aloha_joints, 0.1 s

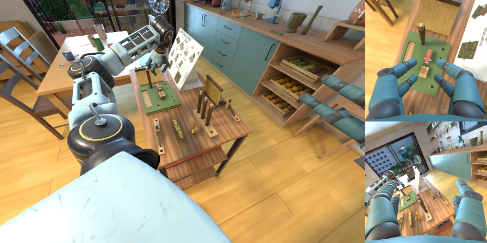R joints 39 25 -23 139 50 -63 128, 440 5 386, 58 81 -7, 73 -56 -38, 112, tips 19 -66 131, 19 66 131, -19 66 131, -19 -66 131. L joints 76 85 -63 83 -120 99 -9, 426 645 199, 3 44 -90, 100 -3 1, 34, tips 18 25 131, 19 -25 131, -19 -25 131, -19 25 131. Torso joints 645. Base. Head 49 50. Camera 103 60 541, 42 49 -77, 76 -65 0
[1.321, 1.477, -1.097, 1.451, -2.087, 1.724, -0.155, 0.31, 0.018, 0.025, 0.131, 0.019, -0.025, 0.131, -0.019, -0.025, 0.131, -0.019, 0.025, 0.131, 0.687, 0.444, -0.401, 2.431, 0.871, -1.103, 2.238, 1.00, 0.019, -0.066, 0.131, 0.019, 0.066, 0.131, -0.019, 0.066, 0.131, -0.019, -0.066, 0.131, 0.645, 0.000, 0.000, 0.000, 0.861, 0.874]

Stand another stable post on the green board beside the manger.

[1.300, 1.541, -1.085, 1.733, -2.027, 1.733, -0.102, 0.30, 0.018, 0.025, 0.131, 0.019, -0.025, 0.131, -0.019, -0.025, 0.131, -0.019, 0.025, 0.131, 0.687, 0.444, -0.402, 2.431, 0.870, -1.103, 2.238, 1.00, 0.019, -0.066, 0.131, 0.019, 0.066, 0.131, -0.019, 0.066, 0.131, -0.019, -0.066, 0.131, 0.645, 0.000, 0.000, 0.000, 0.860, 0.874]
